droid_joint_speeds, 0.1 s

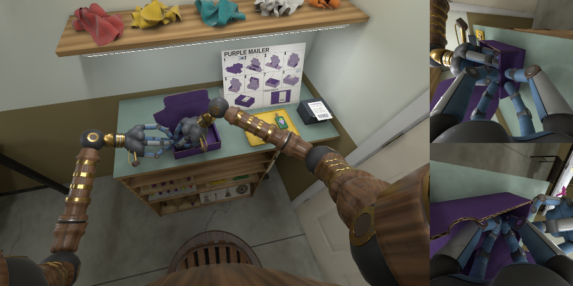R joints 40 44 -88 99 72 -65 -7, 602 101 885, -4 67 -74, 55 63 54, 0, tips 0 -9 179, 9 0 180, -1 8 180, -11 -1 179. L joints 85 26 -88 105 86 -79 -24, 594 139 929, 16 -88 -44, -75 18 -64, 29, tips 0 24 178, 25 0 179, 0 -25 179, -24 0 178. Torso joints 413. Base. Head -7 57. Camera 105 -8 1643, 53 -7 -84, -13 -99 0

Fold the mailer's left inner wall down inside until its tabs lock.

[-0.05, 0.00, 0.01, -0.02, -0.02, 0.01, 0.02, 1.00, 0.000, 0.000, 0.000, 0.000, 0.000, 0.000, 0.000, 0.000, 0.000, 0.000, 0.000, 0.000, -0.03, 0.00, 0.01, -0.03, -0.01, 0.02, -0.01, 0.85, 0.000, 0.000, 0.000, 0.000, 0.000, 0.000, 0.000, 0.000, 0.000, 0.000, 0.000, 0.000, 0.000, 0.000, 0.000, 0.00, 0.00, 0.00]
